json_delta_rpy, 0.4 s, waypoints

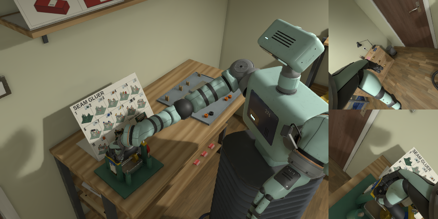R 629 -114 158, 0 2 -100, 62 -78 -2, 19, tips 12 23 104, 20 55 104, 5 54 104. L 317 393 476, 0 0 -100, -94 -34 0, 81, tips 13 10 103, 18 -89 104, 3 -90 105. Base. Camera 608 659 992, -18 -77 -61, -97 23 0

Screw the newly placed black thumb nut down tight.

{"right": {"position": {"x": -0.3, "y": -0.1, "z": 0.4}, "rotation": {"roll": -1.0, "pitch": 0.1, "yaw": -8.5}, "grip": 0.04, "thumb": {"thumb_x": 4.3, "thumb_y": 16.5, "thumb_z": -6.0}, "index": {"index_x": -1.0, "index_y": -7.0, "index_z": -2.2}, "middle": {"middle_x": 0.0, "middle_y": -5.9, "middle_z": -1.9}}, "left": {"position": {"x": 0.6, "y": -0.7, "z": 0.0}}, "base": {"forward": -0.1, "left": 0.1, "turn_left": 0.0}}
